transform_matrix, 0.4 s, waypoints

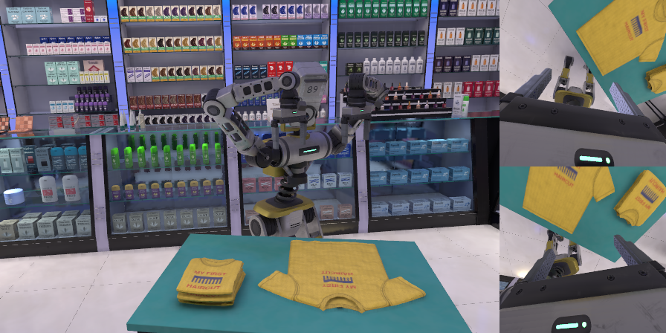R 299 -271 442, 0 0 -100, 0 -100 0, 110. L 342 19 429, 0 0 -100, 0 -100 0, 110. Base. Camera 1273 -1110 679, -80 55 -24, 57 82 -3
right matrix: 1.000 0.000 -0.001 0.299 0.000 -1.000 -0.001 -0.271 -0.001 0.001 -1.000 0.442; gripper: 0.110
left matrix: 1.000 0.000 0.000 0.342 0.000 -1.000 -0.002 0.019 0.000 0.002 -1.000 0.429; gripper: 0.110
base: 0.000 0.000 0.000

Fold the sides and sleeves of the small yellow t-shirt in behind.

right matrix: 1.000 0.000 0.001 0.298 0.000 -1.000 0.000 -0.272 0.001 0.000 -1.000 0.442
left matrix: 1.000 0.000 0.000 0.341 0.000 -1.000 -0.001 0.017 0.000 0.001 -1.000 0.428
base: 0.011 0.000 0.073
